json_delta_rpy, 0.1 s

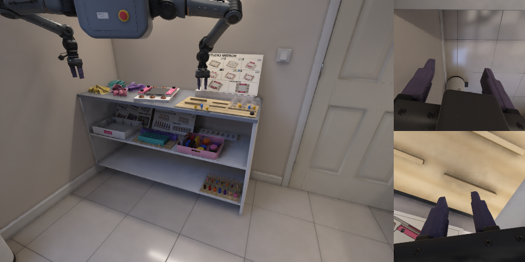R 253 -442 926, 0 0 -100, -18 98 0, 38. L 301 450 991, 0 0 -100, -53 -85 0, 76. Base. Camera -1108 -375 1239, 90 -2 -44, -2 -100 1

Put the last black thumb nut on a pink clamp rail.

{"right": {"position": {"x": -16.6, "y": -17.0, "z": -0.1}}}
